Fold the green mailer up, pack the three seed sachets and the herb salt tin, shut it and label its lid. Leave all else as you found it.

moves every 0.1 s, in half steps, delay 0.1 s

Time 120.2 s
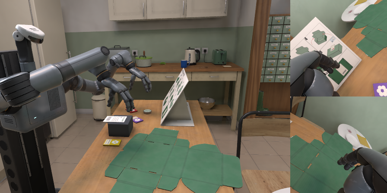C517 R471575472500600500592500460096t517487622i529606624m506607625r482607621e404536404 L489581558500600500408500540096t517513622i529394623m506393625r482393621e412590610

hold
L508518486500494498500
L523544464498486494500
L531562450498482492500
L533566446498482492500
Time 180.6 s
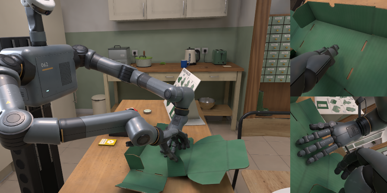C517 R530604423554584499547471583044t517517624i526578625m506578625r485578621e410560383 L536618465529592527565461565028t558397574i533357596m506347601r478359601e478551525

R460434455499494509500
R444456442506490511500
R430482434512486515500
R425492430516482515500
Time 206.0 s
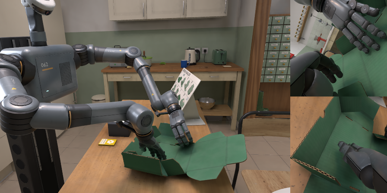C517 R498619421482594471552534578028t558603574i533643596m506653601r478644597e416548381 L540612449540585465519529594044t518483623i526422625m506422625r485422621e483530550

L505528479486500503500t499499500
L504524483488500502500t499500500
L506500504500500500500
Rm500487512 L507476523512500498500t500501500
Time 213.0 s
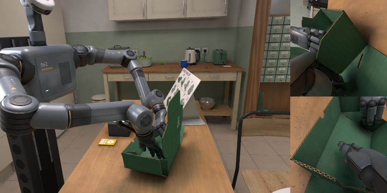C517 R497619421482594471552535578028t558603574i533643596m506653601r478644597e416548382 L526618471559576473542500591000t515464623i524450625m506449624r487449621e475536572

hold
R492480490m500487513 L504518499514496503500
R489438489 L499518498522494502500t507474489i499515493m500506497r500504498
R490410495494502507500m500491508 L500514500518494502500t509462479i498522488m500510495r500505498
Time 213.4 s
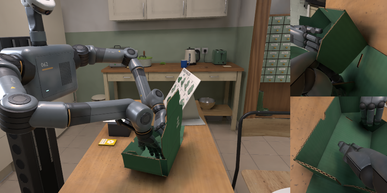C517 R496615420479593469552537577024t558603574i533642596m506644610r478644597e416547381 L527619470560577478541494591000t516464623i524450625m506449624r487449621e476533570

R481408507497504503500m500505495 Lt509460477i498524487
R461436532501510497500m500509492e475468473 Lt509460477i498525487m500510495
R444468556506516493500m500509491 L501514504
R433492566510518492500m500507492 Lr500504498
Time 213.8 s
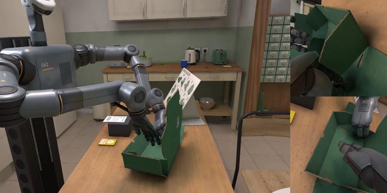C517 R490599424479593470556536574025t558603574i533642596m506647607r478644597e412540376 L526619470560578483540489591000t516463623i524450625m506450624r487451620e479528566

R431500567512518491500
R430502570512518491500m500503497
R430502570512518491500
R430502570512518491500
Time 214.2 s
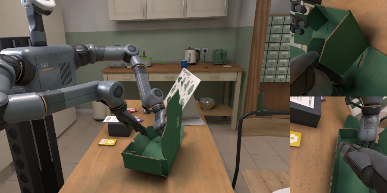C517 R474599440482597481568526569028t558603574i533642596m506653601r478644597e403541371 L526619470560578483540489591000t516463623i524450625m506450624r487451620e479528566

R432502569512518491500
R436506567510518492500
R447516563508516493500
R470534550507510495500
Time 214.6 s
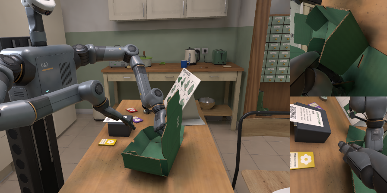C517 R460600455487599490578516561028t558603574i533642596m506653601r478644597e396547370 L526619470560578483540489591000t516463623i524450625m506450624r487451620e479528566

R495550532
R509560522
R513558518 Lt509460477i498525486r500503499
R524540508
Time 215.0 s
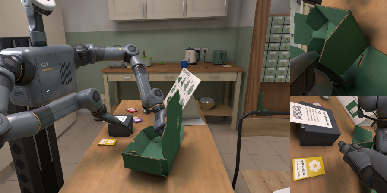C517 R458610462488599493580514559028t558603574i533642596m506653601r478644597e396557374 L526619470560578483540489591000t516463623i524450625m506450624r487451620e479528566

R533522496
R537506490
R535498486r500500501e515486501 L500516504500500500500
R532496488e515486499 L497518503496502489500
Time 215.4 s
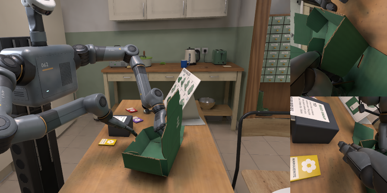C517 R465614461488599493580514559028t558603574i533642596m506653601r478644597e399559376 L526619470560578483540489591000t516463623i524450625m506450624r487451620e479528566

R526498490r500501500e511490500 L496520506491502478500
R524496491r500499501 L499518509494500483500
R522496491r500498502 L500516506497500493500
R515498494r500501498 L500518504496502491500
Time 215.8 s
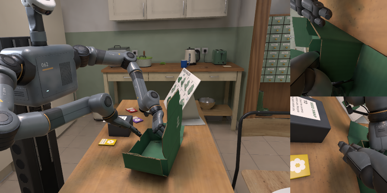C517 R470613459488599493580514559028t558603574i533642596m506653601r478642600e402557376 L526619470569569478540489591000t516463623i524450625m506450624r487451620e474539573

R507500497r500503495 L498522505494502483500
Rr499505493 L498524505492502479500
R499500498r499505493 L498526507493502481500
R481496496r499505492 L500524506496500489500
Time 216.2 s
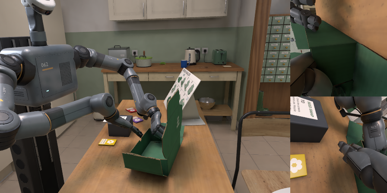C517 R471613459488599493580514559028t558603574i533642596m506653601r479641601e402556376 L526619470576559473540490591000t516463623i524450625m506450624r487451620e468549577

R464492490r499505492 Lt507460478m500511494r500504498
R453490467506498493500r500500499
R451486444510494488500
R453484428513492484500
